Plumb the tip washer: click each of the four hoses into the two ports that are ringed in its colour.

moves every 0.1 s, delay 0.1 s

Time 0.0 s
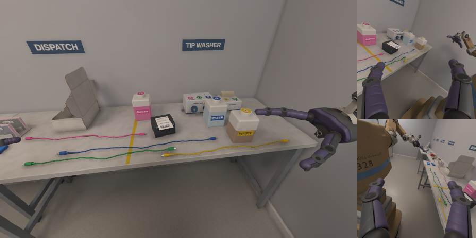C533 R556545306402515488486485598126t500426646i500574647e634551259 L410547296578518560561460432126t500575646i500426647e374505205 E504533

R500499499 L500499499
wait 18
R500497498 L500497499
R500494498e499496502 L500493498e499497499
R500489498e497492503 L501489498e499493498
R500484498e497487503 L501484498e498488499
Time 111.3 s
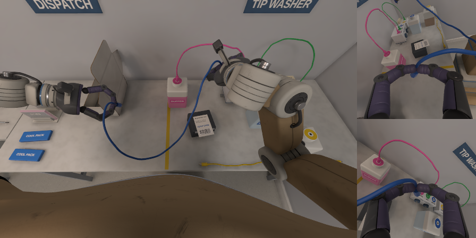C560 R534570344503548588583449525000t500490630i500507631e572589272 L452586315587546518507524403000t500508629i500493631e362547252 E506560

R474468512511503515500t500512492i500480486 L531457505495502486500t500491495i500517489
R474469510510503515500t500510493i500483488 L532457505495502487500t500493496i500515491
R478472508509503514500i500483489 L529461504495502488500
R482476506508502512500t500509495i500486491 L525467503496501490500t500492495
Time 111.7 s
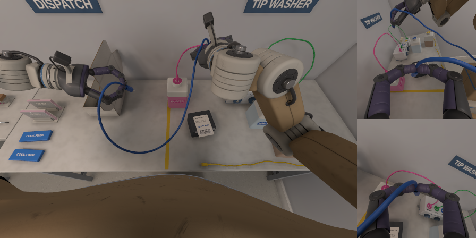C560 R522558349499534594593465514000t500490630i500507631e573577284 L465568317595530513508515402000t500508630i500493631e367557261 E506560

R486479504507501510500e507472517 L521473502496501493500
R489483502505501508500e506476513 L517478501497500495500
R492487501503500506500e505481510 L513483500498500496500
R495491500502500504500e505486507 L508489499499500497500
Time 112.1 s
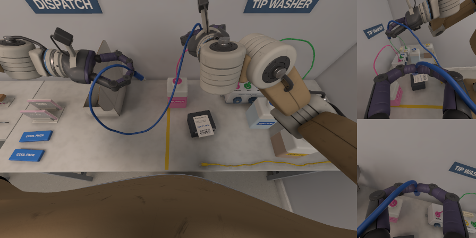C560 R516550351497525597597477509000t500490630i500507631e574566291 L473558319597521510509509401000t500508630i500493631e373562269 E506560

R498495499502500503500e504491504 L505493499499500498500
Re502496502
hold
hold
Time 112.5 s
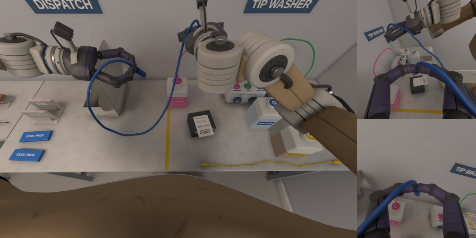C560 R515549352496523597598480508000t500490630i500507631e575562293 L474556319598519510509507401000t500508630i500493631e374563270 E506560

hold
hold
R502498498
R503498498 L502499498
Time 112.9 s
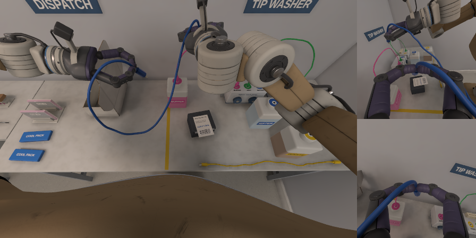C560 R515549352496523597598480508000t500490630i500507631e575563293 L474556319598519510509507401000t500508630i500493631e374563270 E506560

hold
hold
L501498498
hold
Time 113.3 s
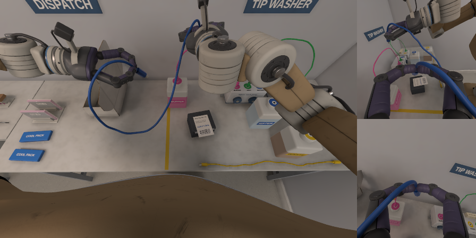C560 R515548352496523597598480509000t500490630i500507631e575563293 L475556319598519510509507401000t500508630i500493631e374563270 E506560

hold
hold
hold
hold
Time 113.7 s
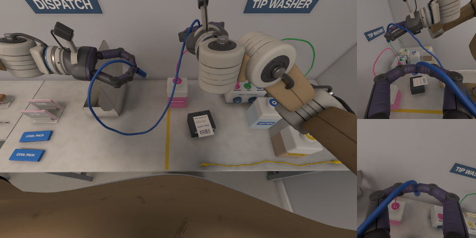C560 R515548352496523597598480508000t500490630i500507631e575563293 L475556319598519510509507401000t500508630i500493631e374563270 E506560

hold
hold
hold
B500497501
B500486502
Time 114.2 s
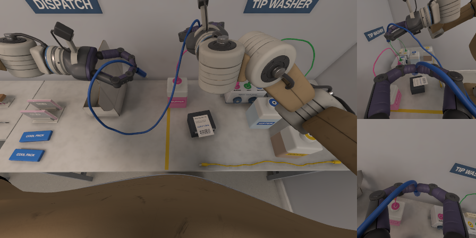C560 R515548352496523597598480508000t500490630i500507631e576563293 L475556319598519510509507401000t500508630i500493631e375563270 E506560

B500471505
B501456507
B501448508
B501444509
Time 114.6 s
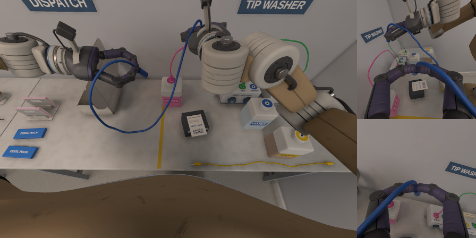C560 R517548352497523597598480508000t500490630i500507631e575563292 L476555318598519510509508401000t500508630i500493631e374563272 E506560

B501446509
B501455507
B500469505
B500484503
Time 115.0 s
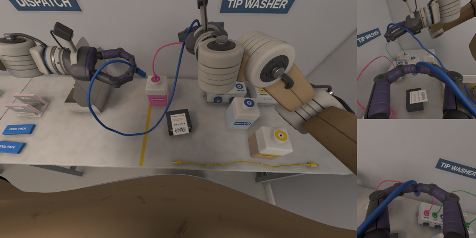C560 R515548352496523597598480509000t500490630i500507631e572563293 L474555319598519510509508401000t500508630i500493631e371563271 E506560

B501489502
B502480504
B504464508
B505452512
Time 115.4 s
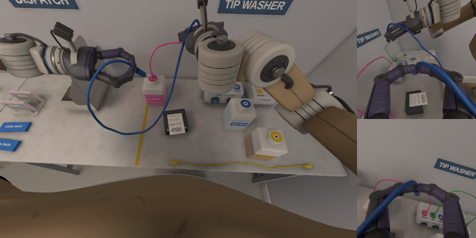C560 R515548352496523597597479509000t500490630i500507631e576563292 L475556319598518510509507401000t500508630i500493631e375563271 E506560

B506445513
B506445513
B506451511
B505461509
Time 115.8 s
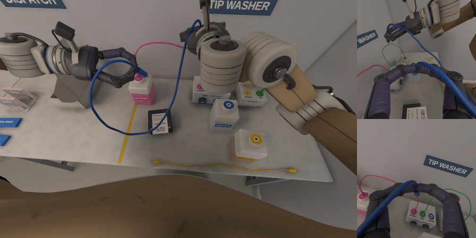C560 R515549352496523597598480508000t500490630i500507631e572563292 L475555319598519510509508401000t500508630i500493631e370563272 E506560

B503475506
B501488503
B502487504
B504474508
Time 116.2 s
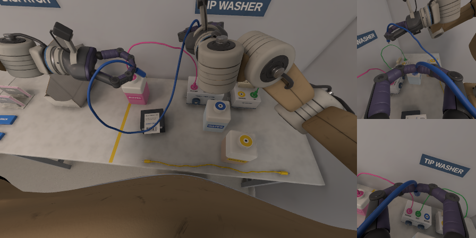C560 R515548352496523597598480509000t500490630i500507631e574563293 L474555319598519510509508401000t500508630i500493631e373563270 E506560

B507459513
B509449517
B511445518
B510446517
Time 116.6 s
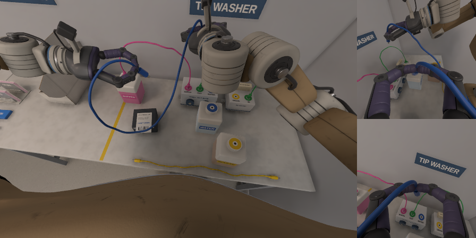C560 R517549352497523597598480508000t500490630i500507631e574563292 L476555319598519510509508401000t500508630i500493631e373563272 E506560

B508455514
B506467511
B503483506
hold
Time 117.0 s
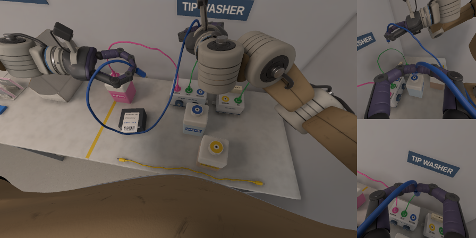C560 R515548352496523597598480509000t500490630i500507631e573563293 L474555319598519510509508401000t500508630i500493631e372563270 E506560

hold
hold
hold
hold
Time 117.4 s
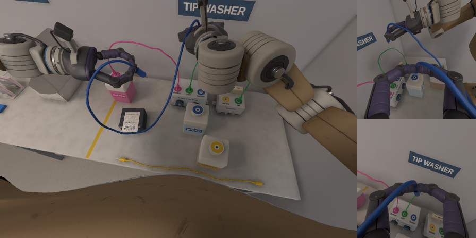C560 R515548352496523597598480509000t500490630i500507631e576563293 L474556319598519510509507401000t500508630i500493631e375563270 E506560

hold
hold
hold
hold
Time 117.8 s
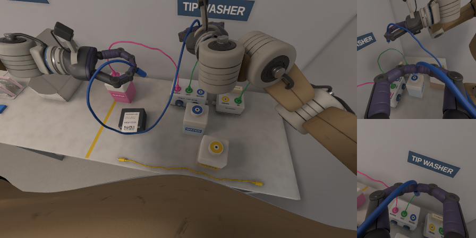C560 R515548352496523597598480509000t500490630i500507631e575563293 L474556319598519510509507401000t500508630i500493631e374563270 E506560

hold
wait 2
R505506507496499501500e507501499 L512502503499500502500
R509515517492497501500e513506496 L524507508497499503500
R515524526489495502500e516515491 L537511514496498505500
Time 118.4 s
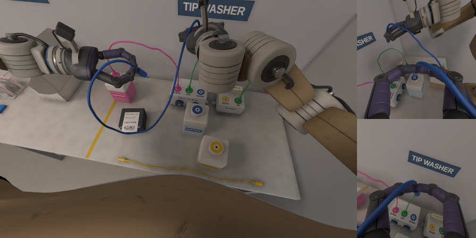C560 R516550353496525597598480509000t500490630i500507631e576563293 L476556319598520510509507401000t500508630i500493631e376563272 E506560

R519529530488494503500t500510494i500484490e511525485 L545514517495498507500t500490494i500517488
R522533530489492504500t500511492i500482487e504531480 L549517518495498509500t500488492i500520485
R523536527490491505500t500513491i500479485e499530479 L548519516495498510500t500487491i500522483
R523541522491491505500t500515490i500477483e499525480 L545521513495498511500t500485489i500525480
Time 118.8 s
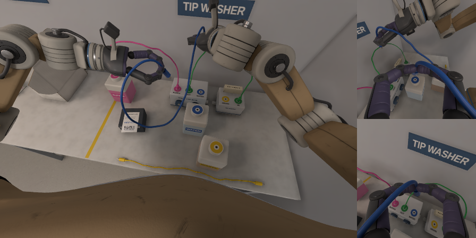C560 R522562365487541590597487521000t500490630i500507631e580573286 L493563327595529510510501401000t500508630i500493631e390566288 E506560

R521545517492490505500t500516488i500475480e504518484 L543523511494498511500t500483488i500527478
R518548513493490505500t500518487i500473477 L539526509494497511500t500483487i500528477
R515551509494489505500 L536530507494497511500
R509552505494489505500 L530534504495497511500t500483487i500528476
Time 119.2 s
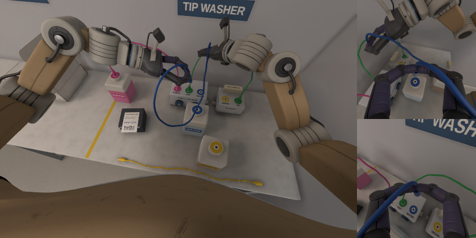C560 R530585374469551580593498537000t500491629i500507631e582583278 L513575333588546508513493401000t500508630i500493631e412564301 E506560

R503552502494489506500 L525538502495497511500
R498554499494489506500 L518542501494496510500
R496551497495490505500 L512543500495496509500
R495545496496492504500e500496504 L506540498496497508500
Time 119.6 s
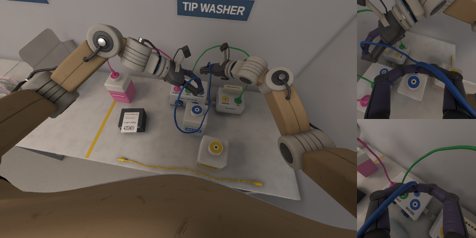C560 R531605375455554571587508549000t500491629i500507631e583584275 L522590334581558507518487402000t500508630i500493631e420565303 E506560

R496536497496494502500e499494507 L502534498497498506500
R499525498497496501500e498494508 L499524499498498504500
R499518498498497500500t500516488i500474479e497495506 L498518498499498503500t500485489i500524481
R500508498t500513491i500479485 L499508498t500489492i500519486
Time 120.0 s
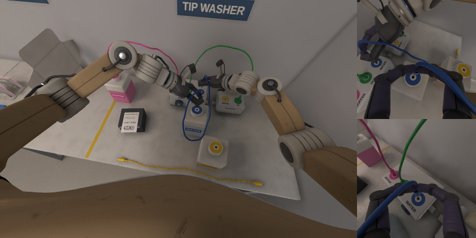C560 R529622374446556563581515557000t500491629i500507631e583584276 L523605334576565507522484404000t500508630i500493631e425568302 E506560

R500501498t500509494i500484489 Lt500492495i500515490
Rt500508495i500485491
L499499499
hold
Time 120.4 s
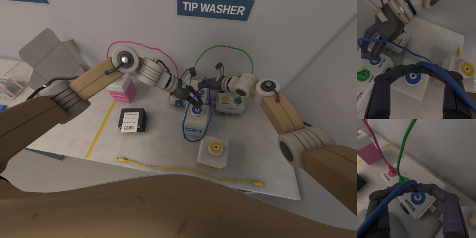C560 R529624374445557562580515558000t500491630i500507631e583583277 L523608334575566507523484404000t500508630i500493632e425569301 E506560

hold
R499498499 L499498499
R498497499 L498498499
hold
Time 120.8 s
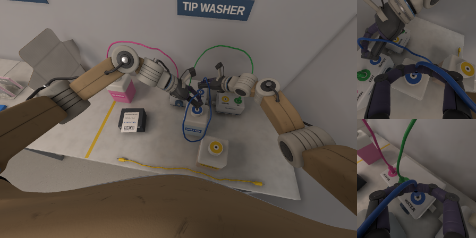C560 R529624374446557562580515558000t500490630i500507631e583583277 L523608334575566507523484404000t500508630i500493632e425569301 E506560

R499498498
hold
hold
R500499498 L500500498
R500505498 L500506498
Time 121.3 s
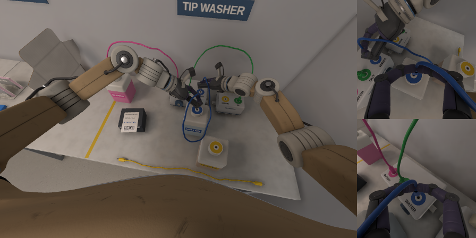C560 R529624374446557562580515558000t500490630i500507631e583583277 L523608334575566507523484404000t500508630i500493632e425570301 E506560

R501511497 L500512498
R500511497 L500511498
R500508498 L499508498
R500506499 L499505499
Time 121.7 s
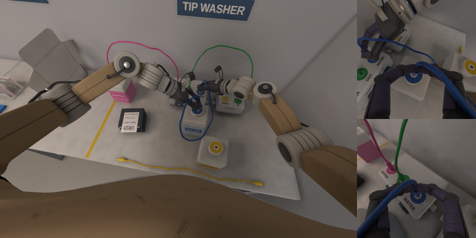C560 R529629374446557562580515558000t500490630i500507631e582584276 L523613334575566507523484404000t500508630i500493632e425571300 E506560

R499503499501499499500 L499504499501501500500
R499502498503497497500 L500504498504504501500
R500503498505495494500 L500505498508507501500t500489493i500518488
R501503498506494493500t500511493i500483488 L500505499510509501500t500488492i500520485
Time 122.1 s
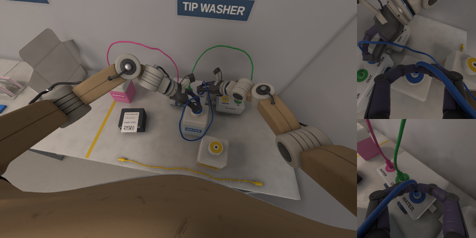C560 R529630374445556562579511560000t500490630i500507631e582583277 L523614334575566507520488403000t500508630i500493631e425572300 E506560

R501504498506494492500t500512492i500481486 L499507499510509502500t500486491i500522483
R501508498503496495500t500514491i500478484 L498510499506506502500t500485489i500525480
R501511497501498498500t500515490i500476482 L498514498t500483488i500527478
R501514497t500517488i500474479 L497519497i500528477
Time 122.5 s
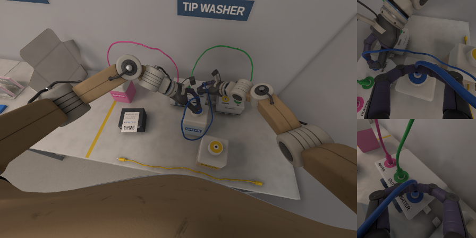C560 R529632375445556562575500566000t500491629i500507630e582583278 L523614335575565507510500400000t500508629i500493630e425571301 E506560

R502517496i500473478 L497523497t500483488
R503518496t500517488i500473479 L497519498
R503518496 L497519498i500528478
L497516498
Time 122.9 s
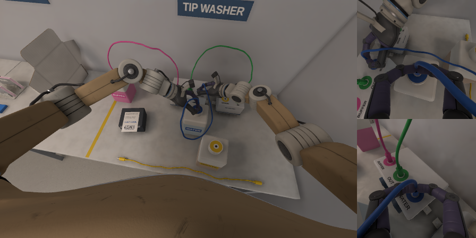C560 R529634376445555562575500567000t500491628i500507629e582582280 L523618336576565508509501400000t500508628i500494630e425573301 E506560

Rt500517489
R503516496
hold
hold
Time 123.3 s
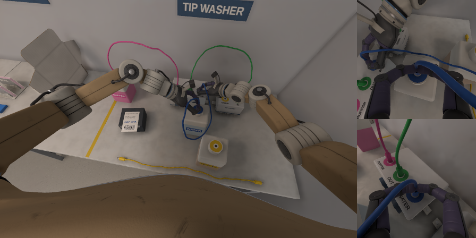C560 R529634376444555562575500567000t500491628i500507629e581582281 L524618336576565508509501400000t500508628i500494630e425573301 E506560

R502509497 L494510500
R501503497 L495504500
R501497498 L496498500
R500493498 L496493500e497494503
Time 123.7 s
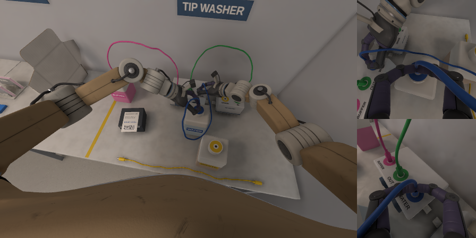C560 R529633375445557561575500567000t500491629i500507630e581582279 L523617335575566507509500400000t500508629i500494631e425572300 E506560

R500493497 L496494499t500482487e496495502
Ri500473478 Li500527476
Rt500518487
R500495498 Li500528476
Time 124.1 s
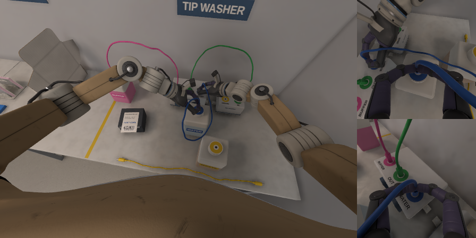C561 R529632374445557561575500566000t500491630i500507631e582583277 L523616334574567507509500400000t500508630i500494632e424571300 E506560

hold
Ri500472477 Lt500481486
Li500528475
Ri500473478 Lt500482486i500527476
R500498498t500511491i500481485 L499498499t500488491i500519484
R499499498t500502497i500496495 L499499499t500497497i500505494
